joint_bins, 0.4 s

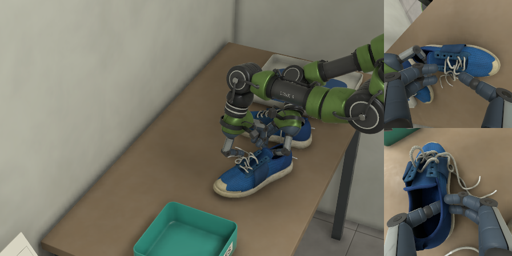R joints -13 13 50 58 -78 11, 499 37 51, 37 56 -75, 82 -57 -2, 1, tips 0 -13 126, 12 2 126, -12 7 130. L joints -11 13 75 -17 -83 -112, 514 124 122, -24 -30 -92, 50 78 -38, 34, tips 0 26 130, 12 -25 131, -12 -25 131. Torso joints 822. Base. Camera 23 1438 1213, 37 -72 -59, -89 -45 -1

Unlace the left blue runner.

128 128 128 128 128 128 0 128 128 128 128 128 128 128 128 128 135 125 131 140 132 124 71 128 128 128 128 128 128 128 128 128 128 128 128 128
